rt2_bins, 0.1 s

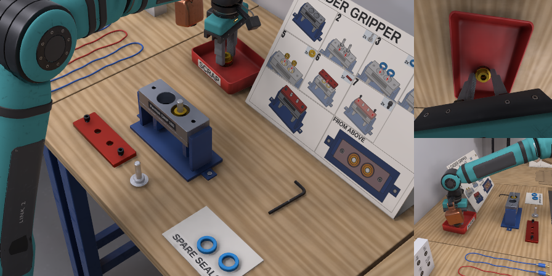R 792 195 27, 0 0 -100, -97 -26 0, 33. Camera -18 -731 956, 45 56 -70, 77 -63 0

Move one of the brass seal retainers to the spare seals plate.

0 128 128 137 128 128 128 202
